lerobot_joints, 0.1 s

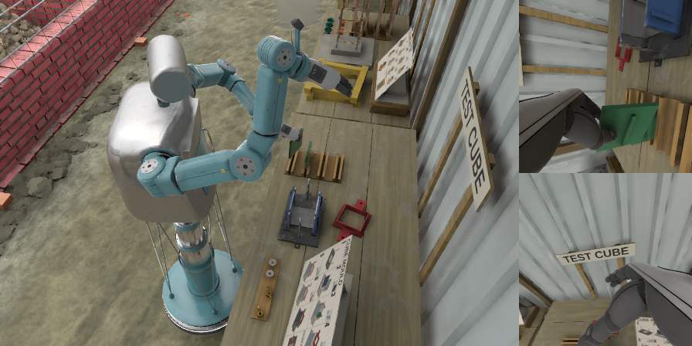R joints 109 11 -24 69 49 -115 88, 514 -114 811, 24 72 -65, 85 -48 -22, 96, tips 15 -12 123, 21 106 124, 4 106 125. L joints 45 59 -75 115 4 -61 30, 480 312 213, 36 53 -77, -83 55 -1, 0, tips 16 -37 124, 17 -55 125, 7 -45 62. Torso joints 490. Base. Camera 346 -1014 1421, -2 68 -73, 100 0 -2
{"right_j1.pos": 109.5, "right_j2.pos": 11.4, "right_j3.pos": -24.2, "right_j4.pos": 69.4, "right_j5.pos": 48.9, "right_j6.pos": -115.1, "right_j7.pos": 88.2, "right_grip.pos": 100, "right_thumb_x.pos": 15.0, "right_thumb_y.pos": -12.0, "right_thumb_z.pos": 123.1, "right_index_x.pos": 21.2, "right_index_y.pos": 105.6, "right_index_z.pos": 124.3, "right_middle_x.pos": 4.0, "right_middle_y.pos": 106.3, "right_middle_z.pos": 125.3, "left_j1.pos": 45.2, "left_j2.pos": 59.0, "left_j3.pos": -74.5, "left_j4.pos": 114.8, "left_j5.pos": 4.2, "left_j6.pos": -60.8, "left_j7.pos": 30.0, "left_grip.pos": 0, "left_thumb_x.pos": 15.9, "left_thumb_y.pos": -36.7, "left_thumb_z.pos": 124.0, "left_index_x.pos": 16.8, "left_index_y.pos": -55.4, "left_index_z.pos": 125.1, "left_middle_x.pos": 6.5, "left_middle_y.pos": -45.1, "left_middle_z.pos": 62.4, "t1.pos": 490.0, "forward.pos": 0.0, "left.pos": 0.0, "turn_left.pos": 0.0}

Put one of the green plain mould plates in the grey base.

{"right_j1.pos": 109.4, "right_j2.pos": 11.4, "right_j3.pos": -24.2, "right_j4.pos": 69.5, "right_j5.pos": 48.9, "right_j6.pos": -115.2, "right_j7.pos": 88.3, "right_grip.pos": 100, "right_thumb_x.pos": 15.0, "right_thumb_y.pos": -12.0, "right_thumb_z.pos": 123.1, "right_index_x.pos": 21.2, "right_index_y.pos": 105.6, "right_index_z.pos": 124.3, "right_middle_x.pos": 4.0, "right_middle_y.pos": 106.3, "right_middle_z.pos": 125.3, "left_j1.pos": 50.0, "left_j2.pos": 59.7, "left_j3.pos": -76.6, "left_j4.pos": 117.8, "left_j5.pos": 10.1, "left_j6.pos": -52.7, "left_j7.pos": 19.3, "left_grip.pos": 0, "left_thumb_x.pos": 17.3, "left_thumb_y.pos": -59.9, "left_thumb_z.pos": 114.2, "left_index_x.pos": 20.3, "left_index_y.pos": -33.1, "left_index_z.pos": 114.4, "left_middle_x.pos": 6.5, "left_middle_y.pos": -45.0, "left_middle_z.pos": 62.2, "t1.pos": 490.1, "forward.pos": 0.1, "left.pos": 0.0, "turn_left.pos": 0.0}
